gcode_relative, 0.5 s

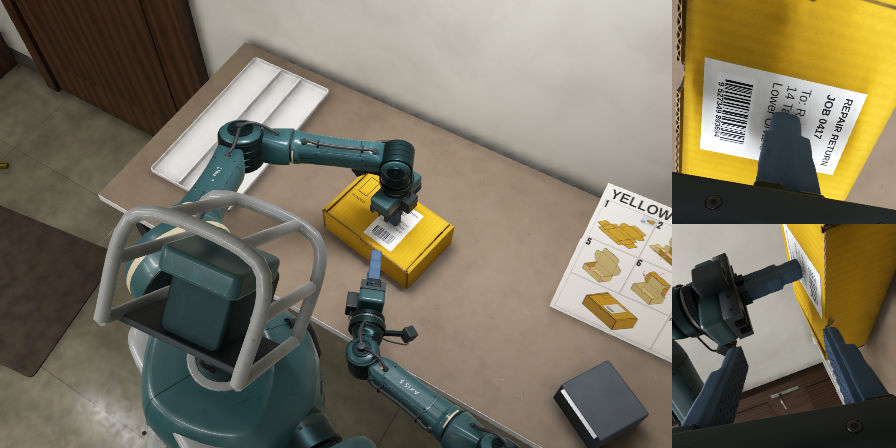R 384 158 131, 64 75 -15, -17 -5 -98, 60. L 503 249 87, 0 -1 -100, 97 26 0, 0. Base. Camera -15 -396 1366, 27 47 -84, 84 -55 -4

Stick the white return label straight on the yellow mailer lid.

T1 G91 G1 X5.7 Y-61.6 Z26.1
T2 G91 G1 X-29.9 Y-7.6 Z8.9
